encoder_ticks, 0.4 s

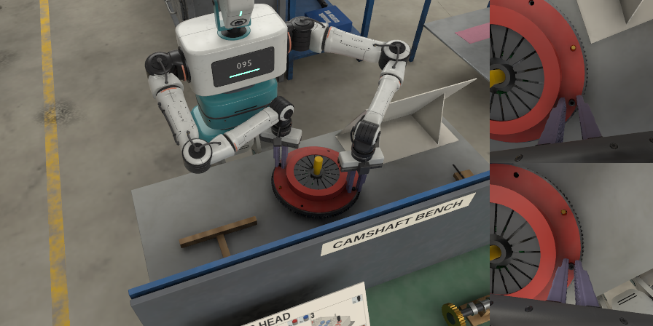R joints 69 1 -89 107 -110 97 146, 279 69 60, 0 0 -100, -65 -76 0, 12. L joints 86 49 -100 98 -94 77 -145, 473 250 60, 0 0 -100, 25 97 0, 22. Torso joints 359. Base. Camera 1175 -345 1203, -63 20 -75, 35 93 -5
2831,2054,1032,3269,792,3148,3708,12,3031,2601,906,3159,978,2928,400,22,359,0,0,2048

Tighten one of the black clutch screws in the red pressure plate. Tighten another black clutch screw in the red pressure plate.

2809,2051,1051,3266,779,3169,3892,22,3030,2600,907,3158,977,2930,207,22,359,0,0,2048
